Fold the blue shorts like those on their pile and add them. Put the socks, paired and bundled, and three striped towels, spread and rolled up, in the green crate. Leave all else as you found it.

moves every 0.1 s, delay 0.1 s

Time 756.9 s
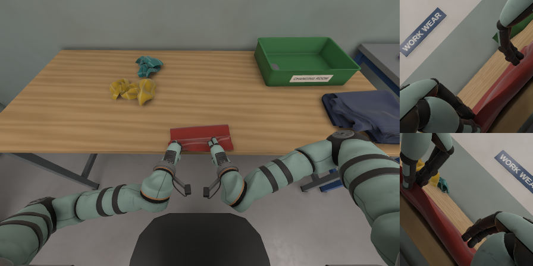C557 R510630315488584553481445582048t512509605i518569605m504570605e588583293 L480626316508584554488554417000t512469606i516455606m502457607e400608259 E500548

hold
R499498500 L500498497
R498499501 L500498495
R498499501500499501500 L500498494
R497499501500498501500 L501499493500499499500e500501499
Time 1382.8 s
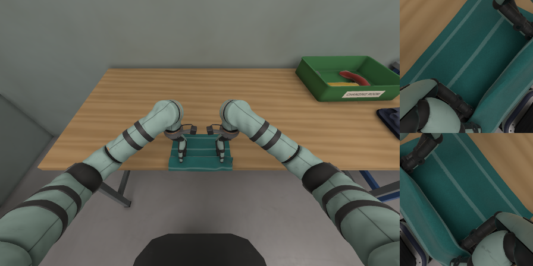C552 R518628321501573432485567573001t513529605i519542605m504543605e579596287 L481628321501573432487432427001t513469605i518456606m503455606e421597287 E500543

R499499501515500500500t500486499i499516498m500513499 L500499501515500500500m500487499
R499499501514500500500i499507499 L500499501514500501500t500507500i500494499
R500498500513500499500t500498500e499512489 L501498500514500501500t500502500m500496500
R500498500512500499500 L501498500513500500500
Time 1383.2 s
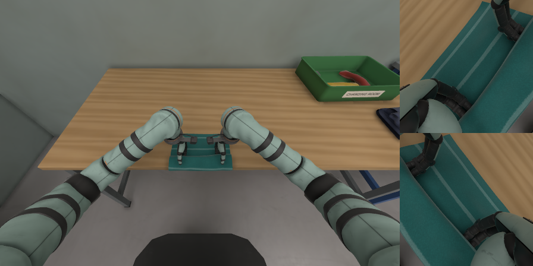C552 R518629323501589454485546588039t513513604i518566605m504564605e580601282 L481629323499589454488454412040t513487605i518434605m503436605e420602283 E500543

R499499500512500500500 L501499501512501500500
R499499501511500500500 L500499501511501501500
R500500501510499500500 L500499501510500501500
R500500501509500500500 L500500501509500500500
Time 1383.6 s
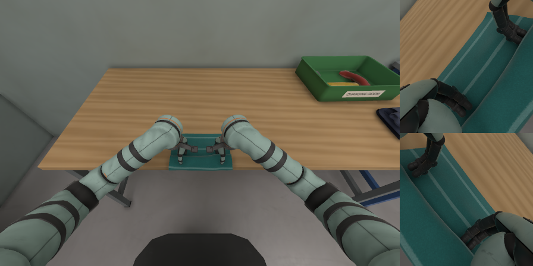C552 R518629324501596471486529595041t513513604i518566605m504565605e580605278 L482629324499596471487471405041t513487605i518434605m503434605e419605279 E500543

R500500501508500499500 L501500501508500500500
R499501501508500499500 L501502500507500500500
R499503501507500500500 L501503500506501500500
L500501500504500500500
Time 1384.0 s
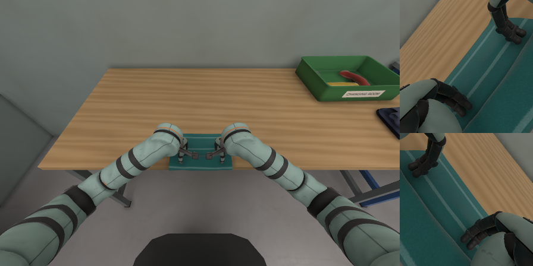C552 R518629325502599483486517598041t513513604i518566605m504565605e582607275 L482630325498599483487483402041t513487605i518434605m503434605e418607276 E500543

R500500499
L500499499
hold
hold
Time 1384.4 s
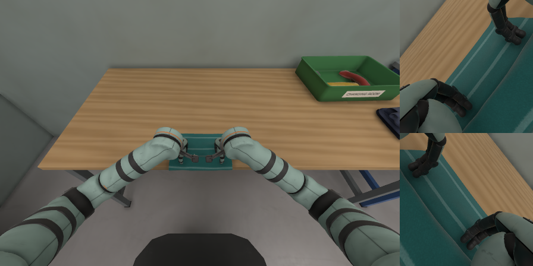C552 R518630326502599486485514598041t513513604i518566605m504565605e582608274 L482630326498599487487486402041t513487605i518434605m503434605e417608276 E500543

L500494501501500500500t500502500i500498500m500497500
L500490502502500500500t500504500i500496500m500496500
L500485503504500500500
L500482502506500499500
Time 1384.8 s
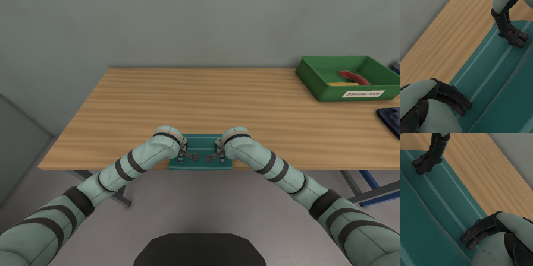C552 R518630326502599486485514598041t513513604i518566605m504565605e582608274 L482628327498599489487489401045t513490605i518432605m503432605e417607276 E500543

L500485498509500499500t500501500
L500489493513500499500
L500493486515500498500
L499496481515500498500
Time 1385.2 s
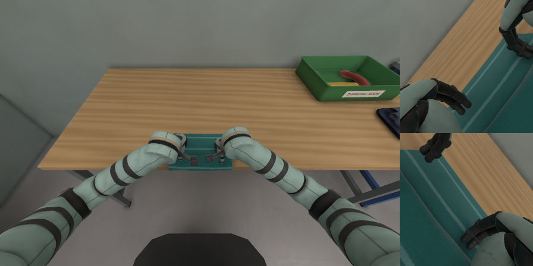C552 R518630326502599486485514598041t513513604i518566605m504565605e582608274 L482622326500600505487505401048t512491605i518430605m503430605e415607275 E500543

L499497479514500498500
L500498479513500498500
L500499480514500498500
L500501483516500498500e485499488
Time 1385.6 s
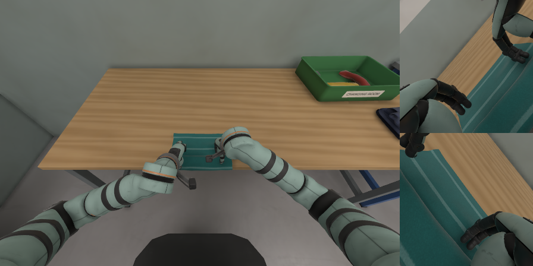C552 R518630326502599486485514598041t513513604i518566605m504565605e582608274 L482621318503596526488527404048t512491605i518430605m503430605e410611267 E500543

L500507487515500498500
L500514491513500499500
L499517494511500499500
L500517495509501499500
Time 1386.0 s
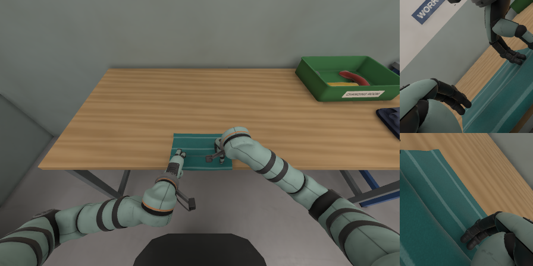C552 R518631326502599486485514598041t513513604i518566605m504565605e582608274 L482626314506588546489547412048t512491605i518430605m503430605e404611262 E500543

L500514497506501499500
L500509498504500499500
L500504498
hold
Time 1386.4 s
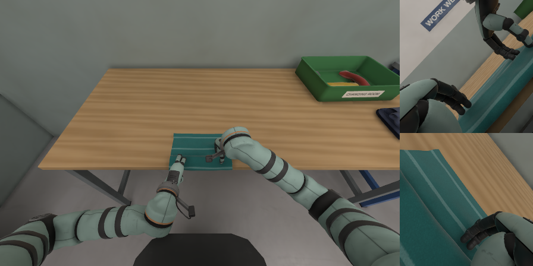C552 R518630326502599486485514598041t513513604i518566605m504565605e582608274 L482631313507584554489554417048t512491605i518430605m503430605e402611259 E500543

hold
hold
L500500503e499497506
L500501506
L500501507
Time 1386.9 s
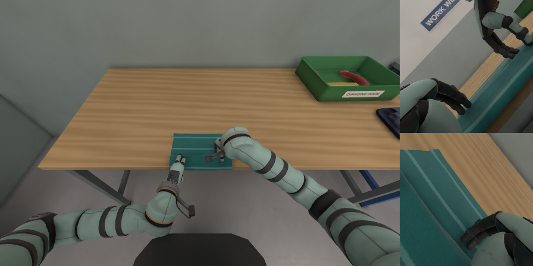C552 R518630326502599486485514598041t513513604i518566605m504565605e582608275 L482632314507584554489554417048t512491605i518430605m503430605e402610260 E500543

L500500508
L500499507
L500497506
L500496506
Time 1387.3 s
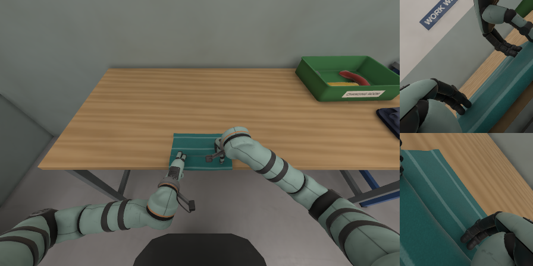C552 R518630326502599486485514598041t513513604i518566605m504565605e582608274 L482632317507584554489554417048t512491605i518430605m503430605e402609262 E500543

L500494506
L500492503
L500491501
L500491501
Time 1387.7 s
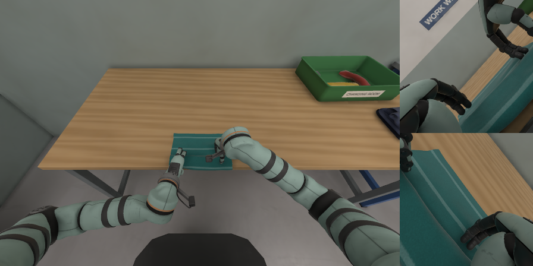C552 R518630326502599486485514598041t513513604i518566605m504565605e582608274 L482630319507584554489554417048t512491605i518430605m503430605e402609263 E500543

L500491502e500496506
L500493504
L500495505
L500497503
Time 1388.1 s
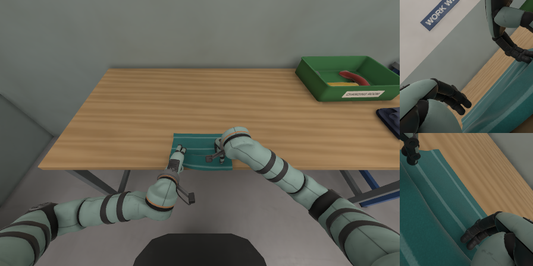C552 R518631326502599486485514598041t513513604i518566605m504565605e582608274 L482627321507584554489554417048t512491605i518430605m503430605e402607265 E500543

hold
L500498499
hold
Lt500497500i500503500m500503500
L500500498t500495500i500505500m500505500
L500500497t500495500i500505500
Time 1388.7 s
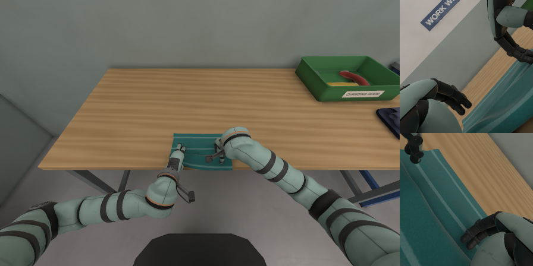C552 R518630326502599486485514598041t513513604i518566605m504565605e582608274 L482627322507584554489554417046t512490605i518432605m503432605e402607266 E500543

L500500497t500495500i500505500m500505500
L500500497501500500500t500496500i500505500m500505500
L500500497t500496500m500505500
L500500497t500496500i500504500m500505500
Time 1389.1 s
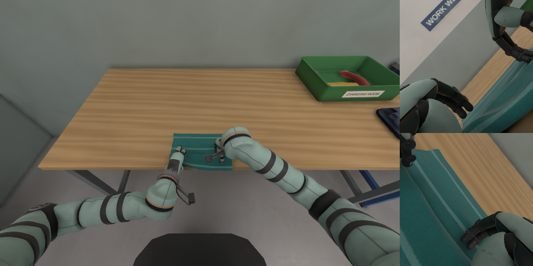C552 R518630326502599486485514598041t513513604i518566605m504565605e582608274 L482628321507584554489555417035t513485605i518438605m503438605e402608265 E500543

L500500496t500495500i500504500m500505500
L499500496t500495500i500504500m500505500
L499501497t500495500i500504500m500505500
L500501497t500495500i500504500m500505500
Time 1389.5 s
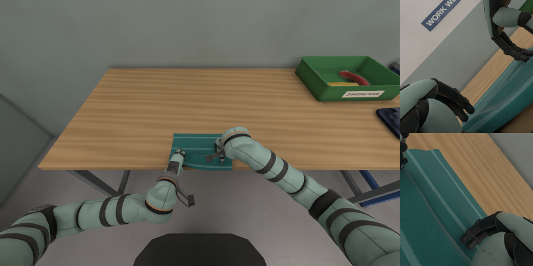C552 R518630326502599486485514598041t513513604i518566605m504565605e582608274 L482628320507584554489555417024t513480605i518442605m503444605e402608264 E500543

L500500497t500495500i500504500m500505500
L500500497t500495500i500504500m500505500
L500500497t500494500i500504500m500505500
L500500496t500494500i500504500m500505500
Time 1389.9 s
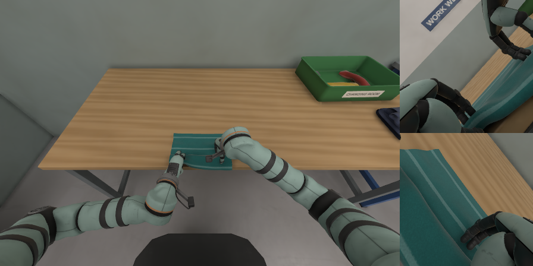C552 R518630326502599486485514598041t513513604i518566605m504565605e582608274 L481629319507584554489555417014t513475605i518447605m503449605e402608263 E500543

L500500496t500493499i500505500m500506500
L500500497t500492499i500505500m500506499
L500500498t500496499i500506500m500507499
Li500506500m500503499
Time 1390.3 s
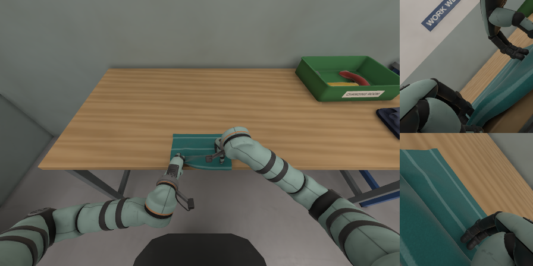C552 R518630326502599486485514598041t513513604i518566605m504565605e582608274 L481630318507584554489555417008t513472605i518451606m503452607e402609262 E500543

Li500506500
Li500507499
Li499508498
Lt500492498i499505498m501505498
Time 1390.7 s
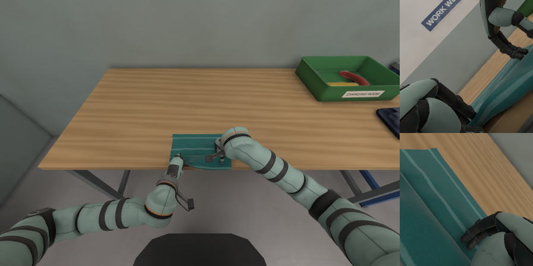C552 R518630326502599486485514598041t513513604i518566605m504565605e582608274 L481630318507584554489555417008t513474605i519455606m503452607e402609262 E500543

Lt500486496i499507497m501507497
Lt501480494i499510496m501508497
Lt500480493i499509496m500507497
Lm500505498
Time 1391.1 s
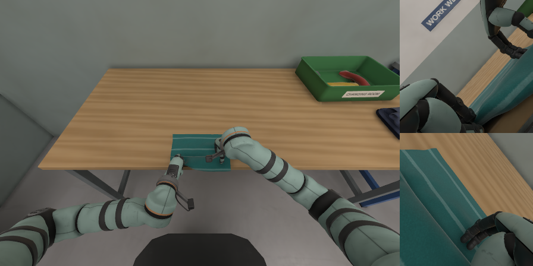C552 R518630326502599486485514598041t513513604i518566605m504565605e582608274 L481630318507584554489555417001t515472605i519460605m504457605e402609262 E500543

L500499499t500481494i498510496m500506498
R500497499501500500500t500496500i500504500m500504500
R499494501 Lt500481493
R499490503502500500500 Lt499480493
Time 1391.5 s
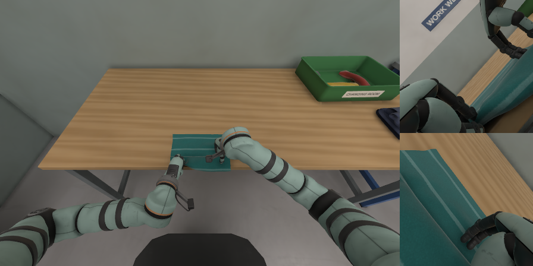C552 R518630326502599487485513598044t513511604i518568605m504567605e582608274 L481630318507584555489555417000t515471605i522460605m503458605e402609262 E500543

R498485503504500501500 Lm501506497
R498483501506500501500
R499485497510500501500
R500489492514500502500
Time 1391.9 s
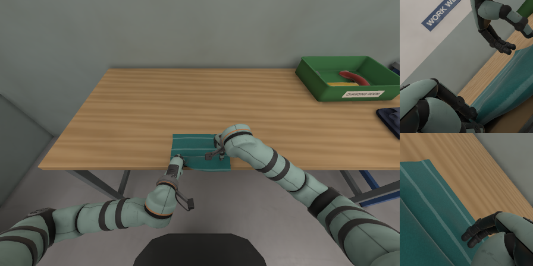C552 R517624327501600495485506599048t513509604i518570605m504569605e582607276 L481630318507584555489555417000t515472606i522460605m504458606e402609262 E500543

R500494485515500502500
R501496481515500502500
R501497479514500502500
R501498479514500502500
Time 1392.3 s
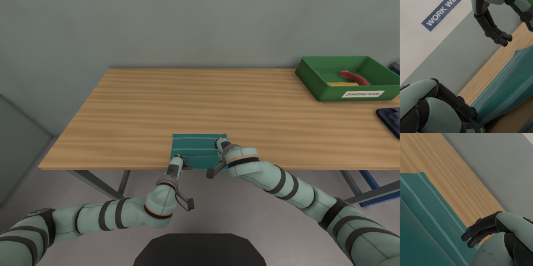C552 R517622322498598517486483597048t513509604i518570605m504569605e586609270 L481630318507584555489555417000t515472606i522460605m504458606e402609262 E500543

R500499481515500502500
R501502484515500502500
R501509488514500502500
R500515491513500502500
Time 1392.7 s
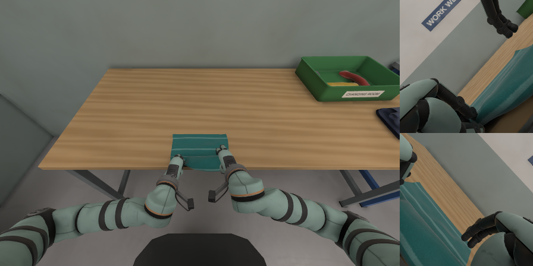C552 R517622315495592539487461591048t513509604i518570605m504569605e592611261 L481630318507584555489555417000t515472606i522460605m504458606e402609262 E500543

R500517494511499502500e512496493
R501517496508499501500e509496496
R501513498506500501500e505499496
R500508498504500501500
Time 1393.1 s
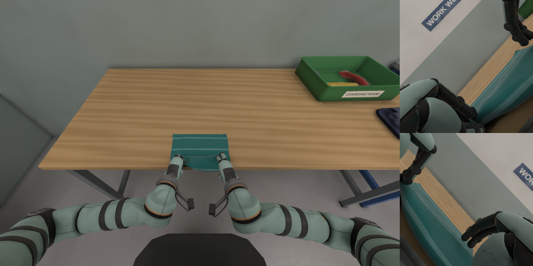C552 R517630313492585552487448584048t513509604i518570605m504569605e597610257 L481630318507584555489555417000t515471606i522460605m504458606e402609262 E500543

hold
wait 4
R500498500
hold
hold
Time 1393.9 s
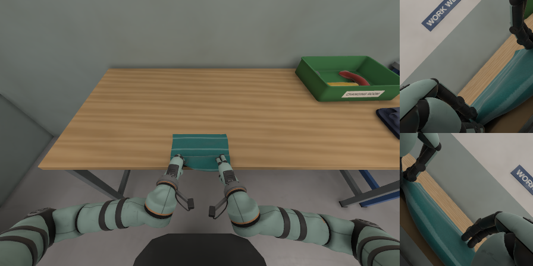C552 R517631313492584554487445583048t513509604i518570605m504569605e597611256 L481630318507584555489555417000t515471606i522460605m504458606e402609262 E500543

R500501503
R500502506
R500502506
R500501506
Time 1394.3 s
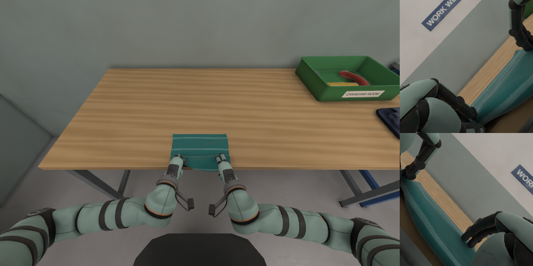C552 R517632315492584554487445583048t513509604i518570605m504569605e597610257 L481630318507584555489555417000t515471606i522460605m504458606e402609262 E500543

R500499507
R500498507
R500496507
R500494506
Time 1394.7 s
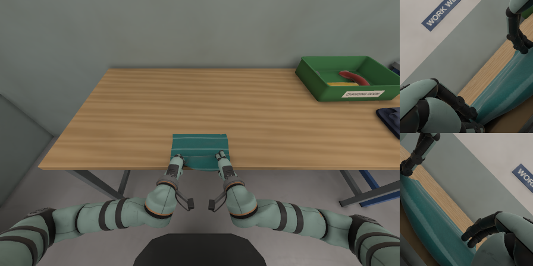C552 R517632318492584554487446583048t513509604i518570605m504569605e597610259 L481630318507584555489555417000t515471606i522460605m504458606e402609262 E500543

R500493503
R500492501e500497505
R500491501e500497506
R500491502
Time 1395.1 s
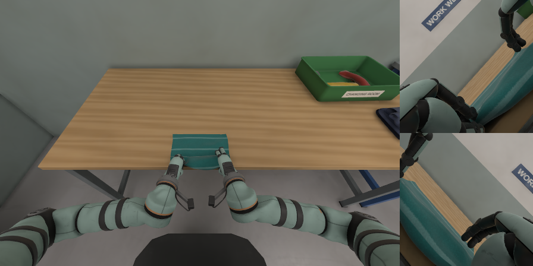C552 R517630320492584554487446583048t513509604i518570605m504569605e597609261 L481630318507584555489555417000t515471606i522460605m504458606e402609262 E500543

R500493504
R500494505
R500496503
hold
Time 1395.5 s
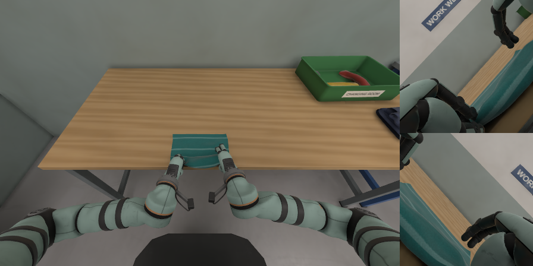C552 R517627322492584554487445583048t513509604i518570605m504569605e597608262 L481630318507584555489555417000t515471606i522460605m504458606e402609262 E500543

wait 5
R500499499
hold
hold
R500499498t500504500i500497500m500498500
R500500497t500506500i500495500m500495500
R500500497t500506500i500495500
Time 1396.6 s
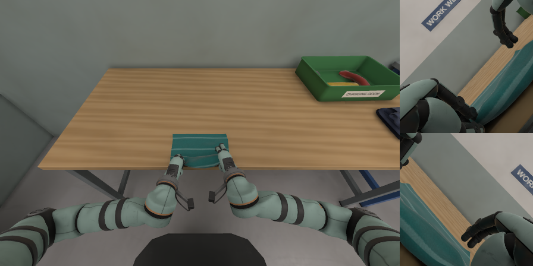C552 R517627322492584554487445583046t513510604i518569605m504569605e597608262 L481630318507584555489555417000t515471606i522460605m504458606e402609262 E500543

R500500497t500505500i500495500m500495500
R500500497t500504500i500495500m500495500
R500500497t500504500i500495500
R501500497t500504500i500495500m500496500
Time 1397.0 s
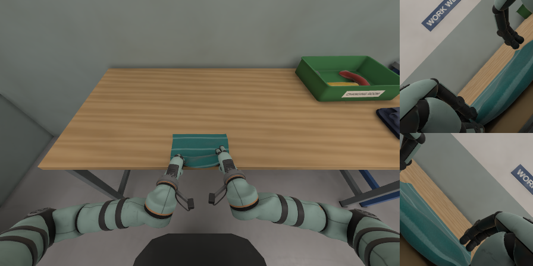C552 R517628321492584554487446583034t513516604i518562605m504562605e597608261 L481630318507584555489555417000t515471606i522460605m504458606e402609262 E500543

R501500497t500504500i500495500m500496500
R500500497t500504500i500495500m500496500
R500500497t500504500i500495500m500496500
R500500497t500504500i500495500m500496500
